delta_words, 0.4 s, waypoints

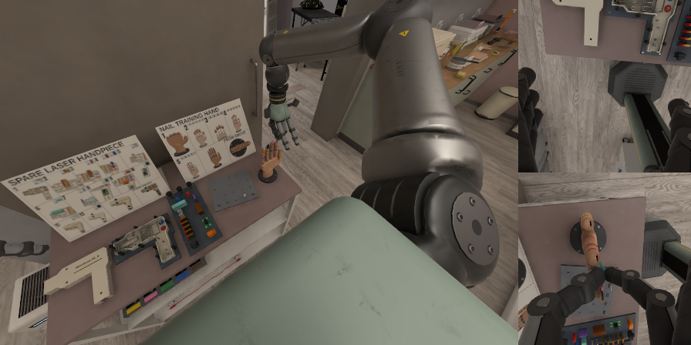R 80 485 554, 9 99 -14, 56 -17 -81, 0, tips 0 -8 144, 23 89 140, 0 7 146, -23 86 142. L -491 356 37, 0 100 0, 82 0 57, 126, tips 0 76 145, 23 -74 147, 0 -74 147, -23 -74 147. Base. Head -35 53. Camera 746, 0 80 60, 100 0 0

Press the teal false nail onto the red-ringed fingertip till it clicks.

R down 11 away 1 tipaway 0t500512495i500501500m500483491r500502498 L right 0 tipaway 0 B500500500
